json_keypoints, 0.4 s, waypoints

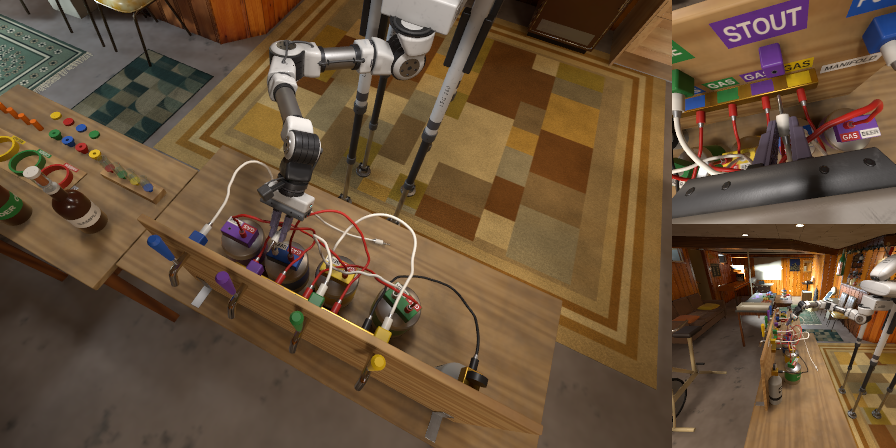R 901 -50 356, 58 0 -82, 1 -100 1, 16. Base. Camera 1172 204 1085, -44 -17 -88, -45 89 5
{"arm": {"points": [831.1, -49.3, 454.2, 900.5, -31.7, 356.3, 900.7, -67.8, 356.6]}, "base": [0.0, 0.0, 0.000]}

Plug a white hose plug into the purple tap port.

{"arm": {"points": [865.4, -49.6, 455.2, 934.1, -40.3, 356.8, 934.2, -60.7, 357.0]}}
